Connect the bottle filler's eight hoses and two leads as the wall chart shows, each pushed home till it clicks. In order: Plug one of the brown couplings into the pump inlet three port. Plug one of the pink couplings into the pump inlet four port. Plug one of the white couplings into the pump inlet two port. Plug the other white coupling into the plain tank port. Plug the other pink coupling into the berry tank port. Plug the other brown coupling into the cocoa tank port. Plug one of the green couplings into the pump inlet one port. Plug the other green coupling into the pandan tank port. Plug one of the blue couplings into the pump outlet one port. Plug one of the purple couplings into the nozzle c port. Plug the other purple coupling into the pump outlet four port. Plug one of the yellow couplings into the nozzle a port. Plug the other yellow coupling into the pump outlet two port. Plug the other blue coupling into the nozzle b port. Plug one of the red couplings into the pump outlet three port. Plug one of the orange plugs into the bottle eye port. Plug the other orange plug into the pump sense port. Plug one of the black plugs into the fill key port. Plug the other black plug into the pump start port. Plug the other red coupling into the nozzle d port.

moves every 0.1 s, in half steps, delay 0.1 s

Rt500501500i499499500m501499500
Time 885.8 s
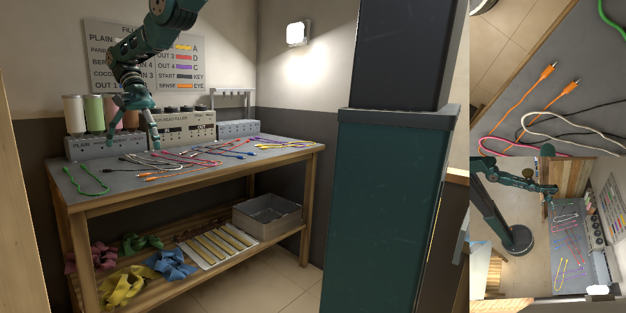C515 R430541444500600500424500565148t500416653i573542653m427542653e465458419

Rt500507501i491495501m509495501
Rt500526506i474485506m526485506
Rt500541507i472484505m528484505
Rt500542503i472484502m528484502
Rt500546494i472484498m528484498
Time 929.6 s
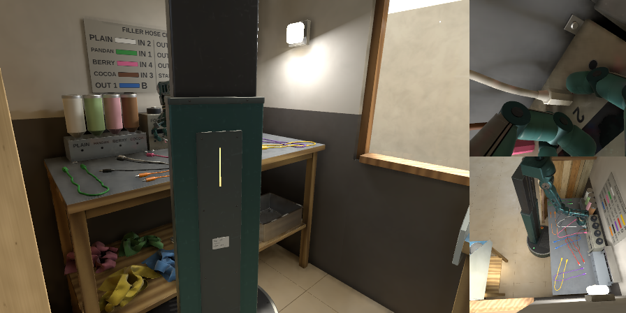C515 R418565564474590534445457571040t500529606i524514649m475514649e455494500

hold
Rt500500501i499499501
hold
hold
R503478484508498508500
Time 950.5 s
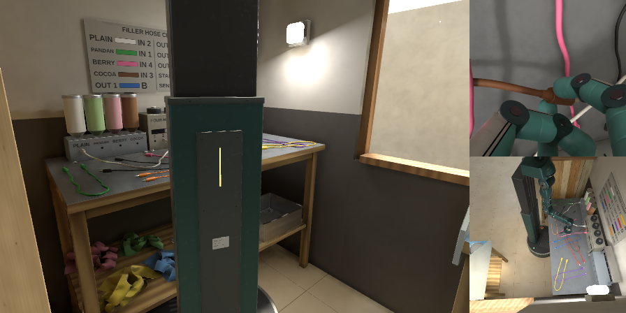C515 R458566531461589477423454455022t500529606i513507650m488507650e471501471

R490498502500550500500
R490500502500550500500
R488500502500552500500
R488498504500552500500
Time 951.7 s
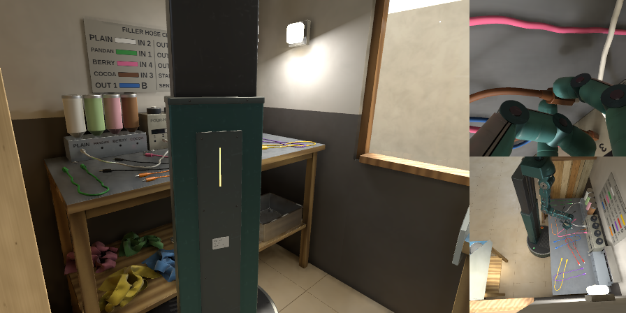C515 R447565537462589525425455548022t500529606i513507650m488507650e472501466

R463534527
R481540513500500500500
R496536504
R500522500
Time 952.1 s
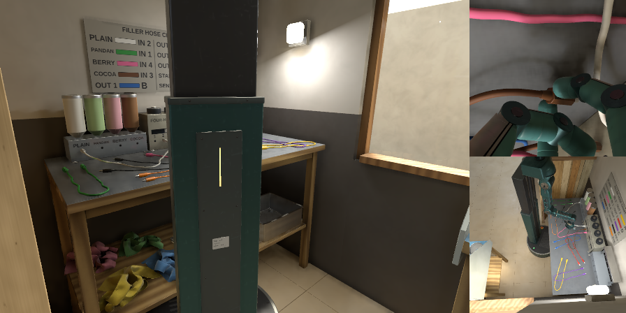C515 R440572542463589526427455552022t500529606i513507650m488507650e470501474

hold
hold
hold
Ri496498496m505497495
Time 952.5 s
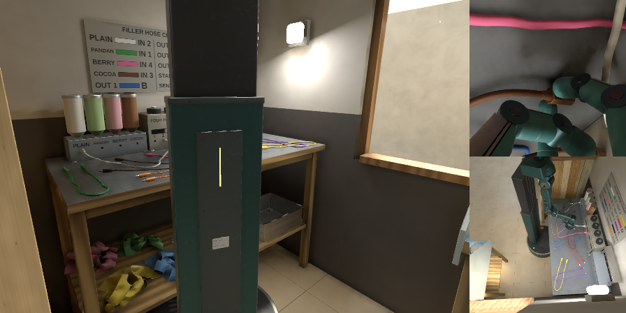C515 R440573542463589526427455552022t500529606i513507650m488507650e469501475

Ri512507498m489506498
Rm489506498
Ri511507497m489506497
Ri505503502m493504502
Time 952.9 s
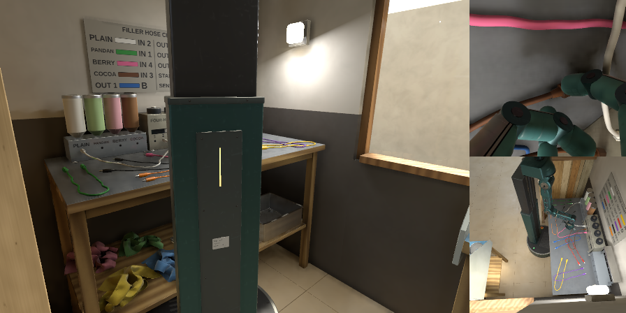C515 R440573542463589526427455552035t500529606i522513648m480512648e469501475

Ri499499504m499500504
Ri496498504m503498504
Ri496497503m504498503
hold
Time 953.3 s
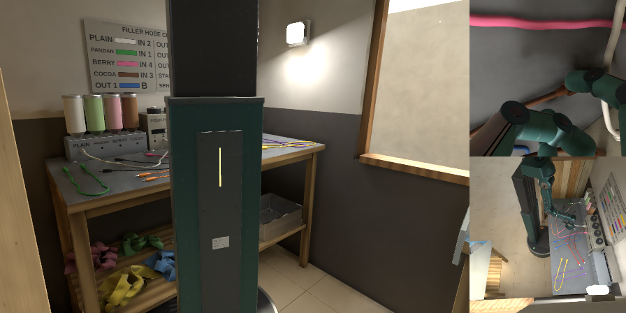C515 R440573542463589526427455552038t500529606i523513651m477513651e469501474

Rm502499501
hold
hold
R500478500502500502500
R498456500504500504500
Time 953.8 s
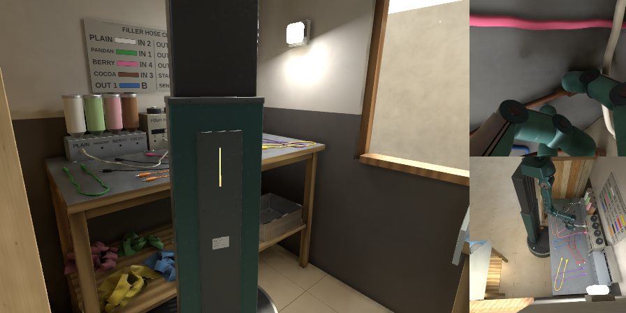C515 R440573542463589526427455552035t500529606i521512653m479512652e469501474

R482446493504496504500
R460448487502488502500
R435466480498482498500
R415488475496476496500
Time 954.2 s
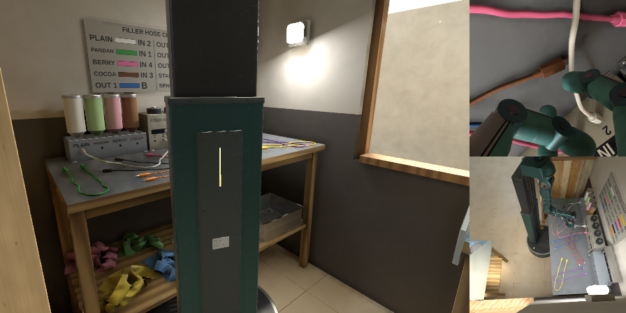C515 R436563540460588527426452548034t500529606i521512653m480512652e470501472

R405500472496474494500
R409502475496476494500
R431502479496480496500
R454500486498486498500
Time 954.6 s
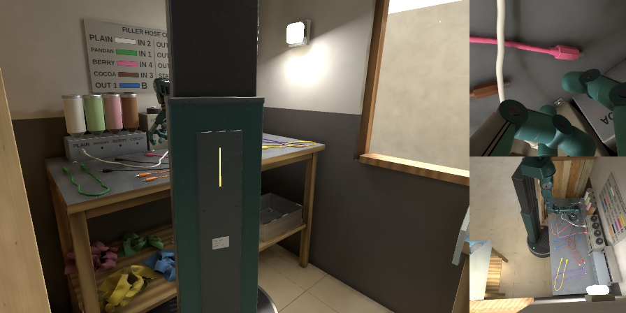C515 R417562534460590517417457535034t500529606i521512653m480512652e465500478

R478500493
R494500498
hold
hold
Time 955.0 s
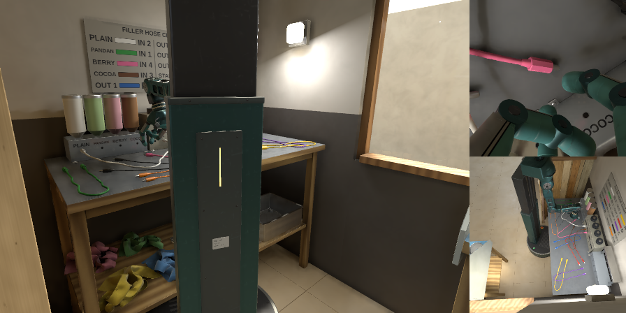C515 R411562532460591514414458530034t500529606i521512653m480512652e462500480

R506516498500488500500
R510534496500478500500
R512542496498480500500
R508540498500488500500
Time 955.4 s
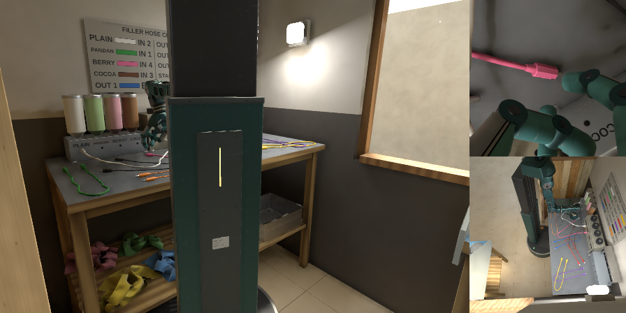C515 R412565532459591511412458523034t500529606i521512653m480512652e462500480

R504534498500494500500
R502528498
R500516500
hold
